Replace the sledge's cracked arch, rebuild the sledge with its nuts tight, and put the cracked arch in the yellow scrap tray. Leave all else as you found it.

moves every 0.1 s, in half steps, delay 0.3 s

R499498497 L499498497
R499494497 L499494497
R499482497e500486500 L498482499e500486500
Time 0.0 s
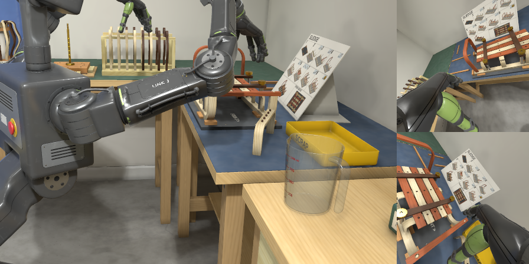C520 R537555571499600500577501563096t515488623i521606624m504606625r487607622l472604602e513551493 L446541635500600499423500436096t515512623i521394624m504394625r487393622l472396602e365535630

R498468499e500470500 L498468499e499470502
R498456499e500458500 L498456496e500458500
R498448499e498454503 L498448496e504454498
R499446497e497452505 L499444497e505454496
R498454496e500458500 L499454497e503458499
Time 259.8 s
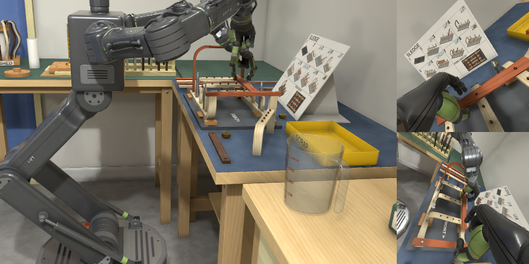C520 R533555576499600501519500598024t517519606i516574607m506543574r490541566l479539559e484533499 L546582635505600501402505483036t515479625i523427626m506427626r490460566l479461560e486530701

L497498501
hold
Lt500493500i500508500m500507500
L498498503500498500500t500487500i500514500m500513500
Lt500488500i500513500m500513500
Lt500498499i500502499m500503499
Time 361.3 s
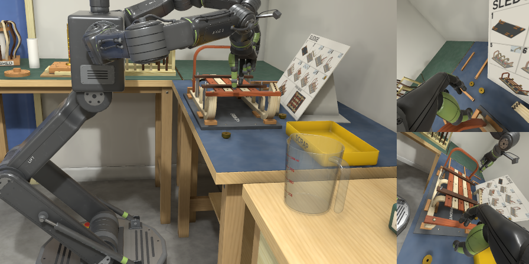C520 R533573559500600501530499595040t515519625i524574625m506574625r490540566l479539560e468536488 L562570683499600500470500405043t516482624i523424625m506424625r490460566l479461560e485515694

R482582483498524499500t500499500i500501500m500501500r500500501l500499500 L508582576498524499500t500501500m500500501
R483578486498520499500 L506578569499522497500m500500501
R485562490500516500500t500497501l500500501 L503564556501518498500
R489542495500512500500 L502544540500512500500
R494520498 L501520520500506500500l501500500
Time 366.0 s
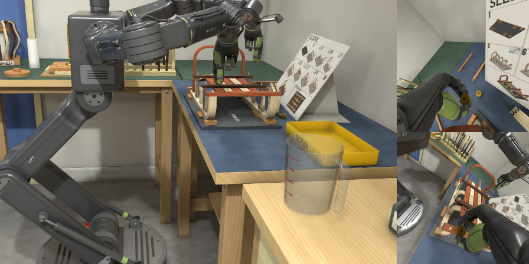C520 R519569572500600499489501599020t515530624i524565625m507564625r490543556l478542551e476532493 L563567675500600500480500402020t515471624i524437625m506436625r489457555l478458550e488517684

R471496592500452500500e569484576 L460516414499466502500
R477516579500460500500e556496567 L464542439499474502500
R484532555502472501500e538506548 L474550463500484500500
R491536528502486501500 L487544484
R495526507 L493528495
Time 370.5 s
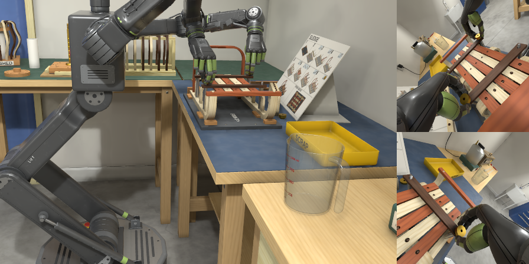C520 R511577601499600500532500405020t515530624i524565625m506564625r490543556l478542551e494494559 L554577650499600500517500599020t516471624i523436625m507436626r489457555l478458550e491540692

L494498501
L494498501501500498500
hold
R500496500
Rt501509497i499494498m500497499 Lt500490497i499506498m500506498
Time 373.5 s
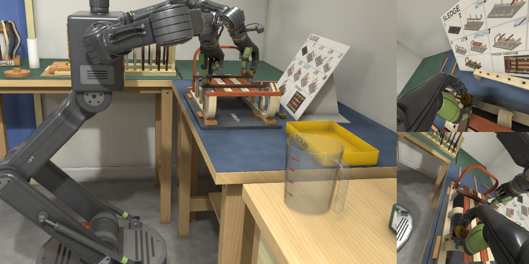C520 R511577600499600499503501600033t515523625i524571626m507571626r490540566l479539559e489530504 L553577649500600500450500413033t515477624i524430625m507429625r490459566l478461559e490521684

R497496505501428498500 L496498502500432500500
R496498502501466498500 L496498502500468500500
hold
hold
Rt500502500i500498500m500498500 Lt500499500i500501500m500501500
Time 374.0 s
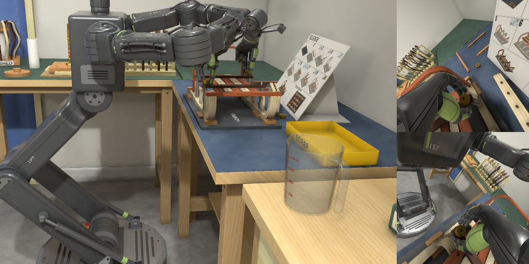C520 R511577600499600500441499580033t515523625i524571626m507571626r490540566l479539559e499539515 L554577649500600500514500401033t515477624i524430625m507429625r490459566l478461559e493527666

R498498503t500513500i500487500m500487500 L498498503t500488500i500512500m500512500
R498498503500502500500i500487500 L497498505500502500500
Rt500503499i499498499m499499499 Li500506500m500508500
R497498501500510500500t501506497i499500498m499499497r500500499l500500499 L497500501500510500500t501497498i499500499m499498499
R498500499500542500500t502512495i499498497m499496496r500500497l501500497 L497500501500542500500t501490496i499502498m499499498r500500497l501500498
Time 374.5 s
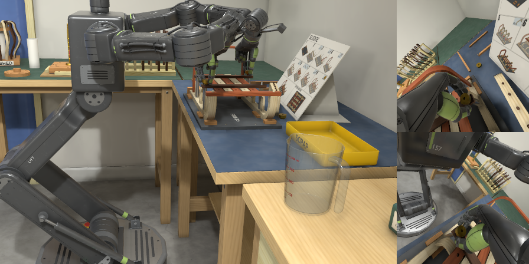C520 R511577600499600500441499581021t515529625i524564626m507565627r490540566l479539559e499539514 L553577649500600500513500401022t515472625i524435626m507435626r490459566l478461559e493527666

R497498501500576500500t501509497i499497499m500496498 L496500502500576500500t501487495i499506497m500503497
R496496502500590500500t501508498i499495499m500494498r500500497l501501497e456476451 L495498504500590500500t500489497m500504498r500500497l501499497
R496496502500590500500t501508498i499494499m500493498r500500497 L495496504500590500500t500488497i499509498m500506499r500500497
R497496501500590500500r500500497l500500498 L498498503500588500500l501500498e476484578
R497496501500586500500i499495499r500500497l500500498 L499498502498584499500m500504499r500500497l500500498
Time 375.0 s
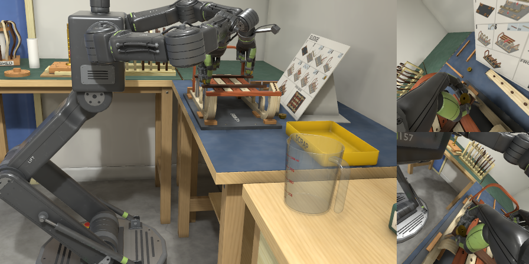C520 R511577600499600500476500597020t515531623i524565625m506566625r490540563l479539557e494538509 L553577649500600500474500403020t516470624i524434625m506436624r490460563l479461557e492524675

R496498502500584500500t501509498l500500498e492464502 L497498501497582501500m500504498l500500498
R498498503500584500500t501511497m500493498r500501497l500501498 L497498501499582502500r500499497l500500498
R498496503500584500500t500508498i500496499m500495499l500501498e517460531 L497498501500584500500e470512565
R499496502500586500500t501510498 L497498501500586500500r500499498l500499498
R499498502500588500500t501512497i499495499m500493498r499501499l500501499e537452567 L496498502500586500500e473516554
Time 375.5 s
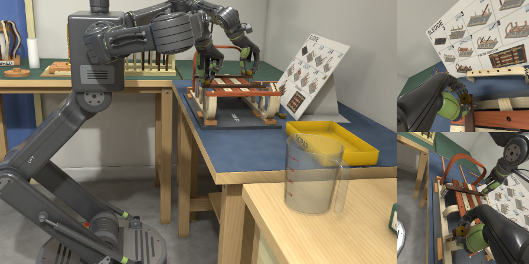C520 R511577600499600500561500580020t515530624i523564625m506565625r490540558l479540553e488528504 L553577649500600500409500459019t515470624i524435626m506437625r490459559l479460554e484522701

R499498502500588500500t501509498i499496499m500494498 L499498502497588501500
R499498502500586500500r500502499 L499498502497586501500r499499499l500499499
R497498501499586502500i499497499e533460593 L499498502500584500500
R497498501499584502500 L499498502501582498500
R497498501500584500500t502511497i499496499e519470588 L499498502500584500500e514532490
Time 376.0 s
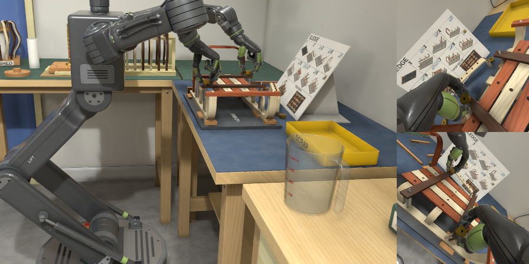C520 R511577600500600500599500511020t514529624i524563625m507565626r490542556l478542551e497516521 L553577649499600500408499538019t515470624i524435626m506437625r490458557l478459552e478528714

R496498502500586500500t502509498i500497499m499495498e500450588 L499500502500586500500
R496498502499590502500i500496499m499494498e484432591 L497500501500592500500
R497498501499592502500t502511497e477436583 L497498501500594500500
R499498502500582500500t502512496i499495498m500493497e475452568 L497498501501582498500
R499498502501568498500t502513496i499494498m500492497e486476549 L497498501501570498500
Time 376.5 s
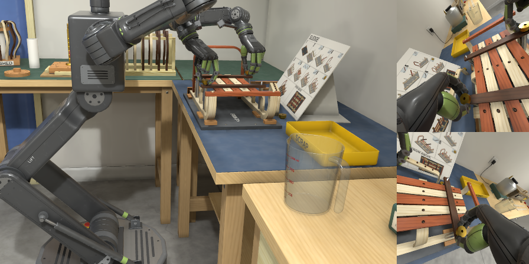C520 R510577600499600500577501436020t514530624i524564625m506566626r490543556l478542551e499503545 L553577650499600500463499593019t515470624i524435626m506436625r490458556l478458551e483537709

R497496501500564500500t502512497 L497498501500564500500
R497496501500554500500t501509498i499496499m500493498 L497498501500554500500
R497498501500530500500t501508498m500494498 L497498501501532498500
R497498501500508500500
hold
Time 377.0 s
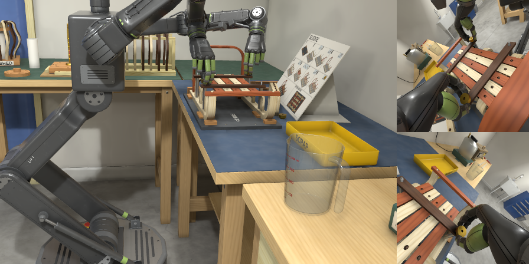C520 R511577601500600500521500402020t514530624i524564625m506566626r490543556l478542551e497497558 L553577649499600499528501596019t515470624i524435626m506436625r490458556l478458551e493538687

hold
Rt501505499i499498500m500496499 Lt501492498i499506498m500503499
R498498499500494500500t500501500i500499500m500499500 L496498502500494500500t500498500i500501500m500501500
R497498501500470500500t500498500i500501500m500502500 L496498502500470500500t500502500i500498500m500499500
R497498501500446500500t500497500i500504500m500504500 L494500501500446500500t500503500i500496500m500497500
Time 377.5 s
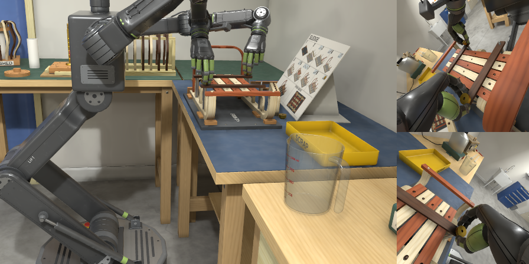C520 R511577601500600500518500402020t514530624i524564625m507566626r490543556l478542551e497498558 L553577649500600500532500595019t515470624i524435626m506436625r490458556l478458551e493538685

R497498501500436500500t500495500i500506500m500506500r500500501l500500501 L494500501500436500500t501505500i500494500m500494500r500500501l500500501e464502587
R497496498500430500500t500495500i500505500m500503500r500500503l501498503e490492462 L496498499500428500500t501505500m500494500r500500503l501502503
R497498498502418501500t500497500r500499503l500499503 L497496498500416500500i499498500r500501503l501503504e456476574
R497498498503410499500r500498506l500498505 L497496498498410499500m500499500r500502506l501503504
R498498496501412498500r500498505l500499504 L497498498498410499500m500501500
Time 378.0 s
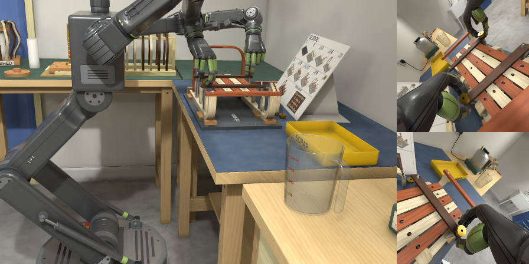C520 R511577601499600499561500421032t515524624i524570625m507571626r490542557l478541552e495496552 L553577650499600501484499599031t515476624i525429626m506430625r490458558l478459552e486538704

R499498497500418500500r499500504l500500503e490516423 L498498496498418499500r500500504e473452522
R499500497500420500500r500500502l501500502 L498496496498420499500r500500502l501500502
R499498497501422498500r500500502 L497496498500420500500r500500502
R497500498500422500500 L497498498500420500500r500500502
R497498498500420500500l500500501e470536416 L499498497500420500500l500499501e513476470
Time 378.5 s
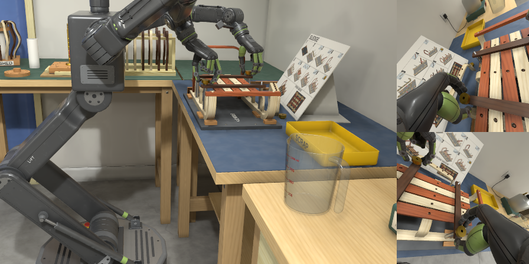C520 R511577600499600500599501490033t514523624i524571625m507571626r490541564l478540558e492500531 L553577650500600500418500558033t515477624i524428626m506429625r490460564l479462557e477526714

R499498497500420500500r500500501 L499498497500418500500e522494464
R498498499500420500500 L498496499500418500500l500499501
R500498500500418500500e477540445 L498496499498418499500
R500498500503422499500 L500498500500420500500
R500498500503426499500 L500498500500424500500
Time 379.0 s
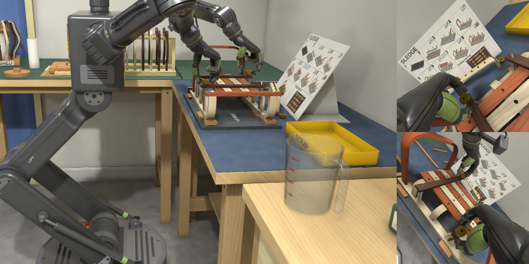C520 R510577600499600499580501560033t514523624i524571625m507571626r490540566l479539559e486511510 L553577649500600500401500486033t515477624i524428626m506429625r490460566l479461559e481520706

R500498500500426500500e514560483 L498498499500426500500e526494430
R499498502498420499500e531580494 L497500501500422500500
R498500499499414497500e539590507 L499498502500416500500
R499498502501410498500e547584527 L497498501500412500500
R498498503500406500500 L497496501500408500500
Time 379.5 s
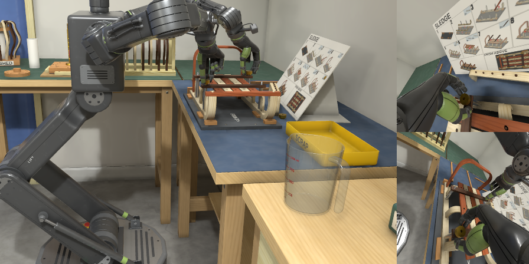C520 R511577600499600500519501598033t514523624i524571625m507571626r490541566l479539560e487525504 L553577649500600500437500423033t515477624i524428626m506429625r490460566l479461559e487518688

R498498503500406500500 L499498502500408500500e526556413
R498498503501430498500 L496498502500432500500
R498498503500468500500 L495500504500468500500
hold
hold
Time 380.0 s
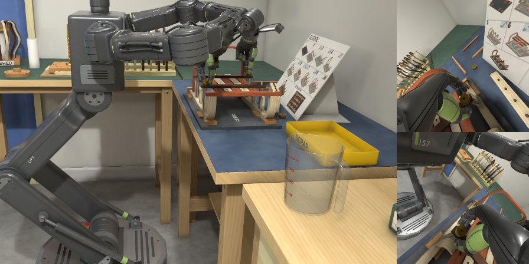C520 R511577600499600500444499583033t514523624i524571625m507571626r490541566l479539560e498538514 L553577649500600500510500401033t515477624i524428626m506429625r490460566l479461559e493527667

Rt501501500i500499500m500498500 Li500502499m500501500
R497500501t501512500i500488500m500487500 L498500503500502500500t500489500i500513499m500512500
R496498502i500488500 Li500512500
R496498502500502500500t500510500i500494500m500497499 L498498503500502500500t500489500i500508500m500507500
R497498501500510500500t500504499i499498499m499497498 L497498501500510500500t501497499i499499499m500500499
